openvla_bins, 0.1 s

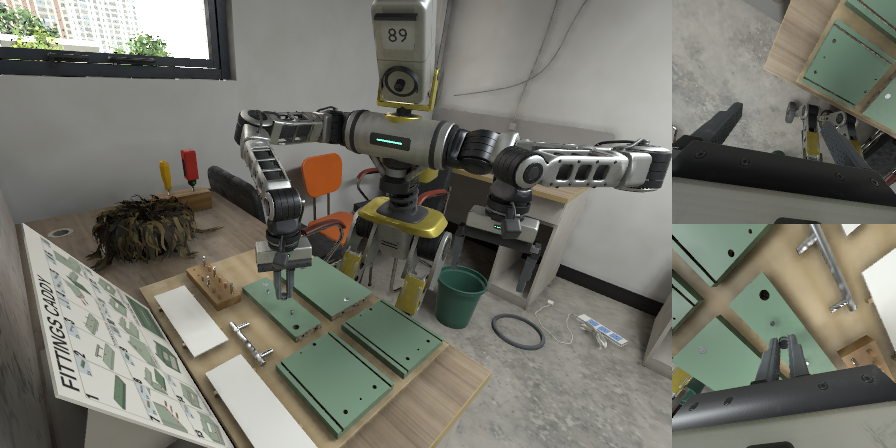R -115 150 736, -6 90 43, -95 8 -30, 13. L 289 94 640, -6 90 43, -83 -28 47, 110. Base. Camera 533, 6 -90 -43

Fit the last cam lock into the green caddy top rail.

131 130 124 127 141 135 0 128 128 128 128 128 128 255 128 128 128
